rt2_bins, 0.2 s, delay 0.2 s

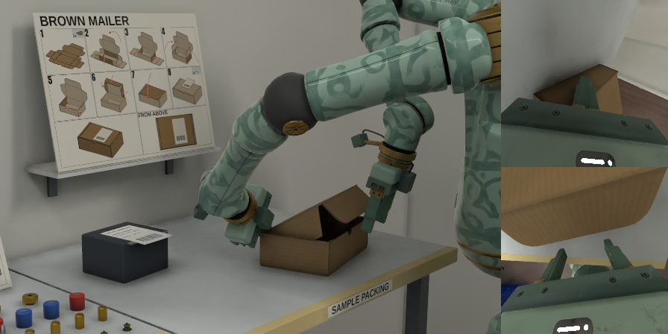R 314 -41 889, 28 -2 -96, -5 -100 0, 71. L 518 -4 846, -10 -81 -58, -7 -57 82, 0. Base. Camera -97 1425 1280, 41 -89 -19, -91 -42 1

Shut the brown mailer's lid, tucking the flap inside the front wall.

0 143 127 127 128 103 128 91 128 128 128 128 128 128 255 128 128 128
